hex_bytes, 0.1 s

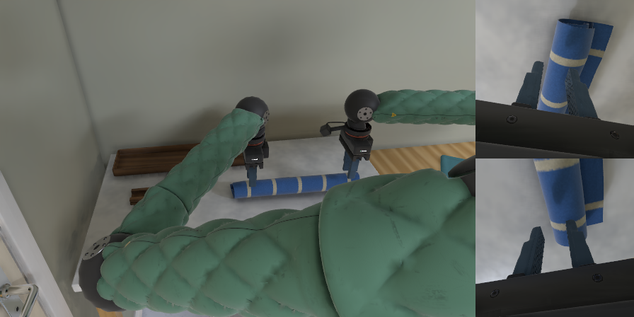R 313 636 839, 0 100 1, -10 -1 99, 28. L 27 637 810, 0 100 1, -10 -1 99, 29. Base. Camera 714, -1 57 82, 100 2 0

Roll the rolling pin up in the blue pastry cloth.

7FC7C880C800800800BE78027D2806800800800BD38037FF7FE
